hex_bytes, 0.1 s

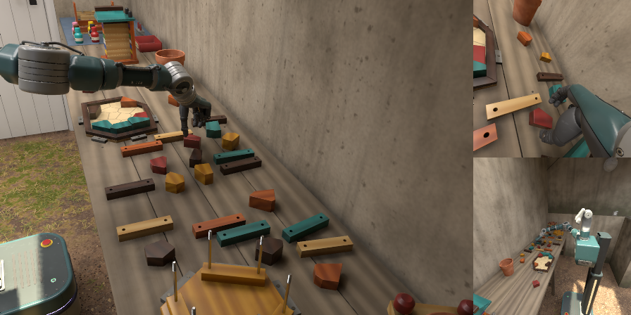R -110 561 1074, 0 100 0, 41 0 91, 57, tips 15 11 124, 24 82 125, 6 83 125, -10 40 66, -21 39 59. Base. Camera 625, 3 52 85, 100 -5 0

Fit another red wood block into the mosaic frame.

8047FE848800803810842800800800800800800800800800800800800800800800800800800
